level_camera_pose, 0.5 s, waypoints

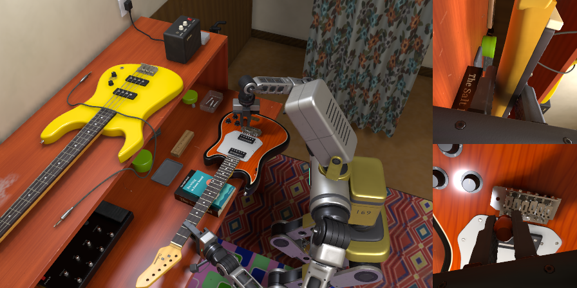R 89 1271 1305, -3 100 -5, 100 2 -4, 17. L -140 1283 800, -68 1 73, 3 -100 5, 22. Base. Camera 1368, -2 73 68, 100 3 0
R522818576497600495600502496017 L465821450432501573503400505022 B500500500

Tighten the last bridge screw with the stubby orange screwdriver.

R521818575497600495540506591010 L465822450432501573503400505000
